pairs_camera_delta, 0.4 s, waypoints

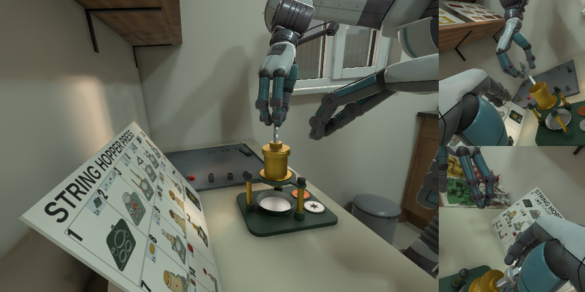R 139 -71 469, 7 95 32, -63 29 -72, 29, tips 22 33 153, 33 83 155, 9 83 155. L 206 14 267, -21 76 61, 57 60 -56, 119, tips 21 14 152, 30 -130 154, 6 -130 154. Base. Camera 344, -7 -95 -30

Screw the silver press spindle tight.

R: position x=-2 y=+0 z=+1 rotation rx=-2.6 ry=-27.2 rz=-9.0 grip=+1 thumb thumb_x=+0 thumb_y=+0 thumb_z=+0 index index_x=+0 index_y=-1 index_z=+0 middle middle_x=+0 middle_y=+0 middle_z=+0 | L: position x=-1 y=+0 z=+1 rotation rx=+0.0 ry=+0.0 rz=+0.0 thumb thumb_x=+0 thumb_y=+0 thumb_z=+0 index index_x=+0 index_y=+0 index_z=+0 middle middle_x=+0 middle_y=+0 middle_z=+0 | base forward=+0 left=+0 turn_left=+0.0
